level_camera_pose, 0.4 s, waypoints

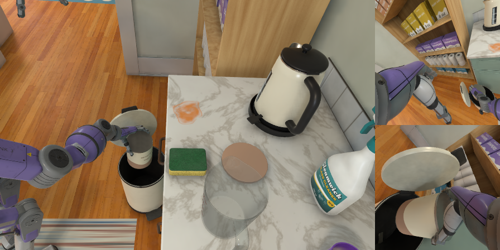R -180 939 659, 39 90 -19, 42 1 91, 96, tips 2 -2 123, 24 133 108, 4 125 115, -15 126 111. L -369 329 675, 0 100 0, -69 0 -72, 96, tips 15 12 123, 21 -106 124, 4 -106 125, -13 -107 122. Camera 1448, 5 76 64, 100 -6 0
R455735415539590481542501591096t500500500i500500500m500500500r500500500 L408582419500600500431500428096t500500500i500500500m500500500r500500500

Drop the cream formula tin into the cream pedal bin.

R455745415540590482542500591096t499532501m499478505r502486507 L408593419500600500431500428096
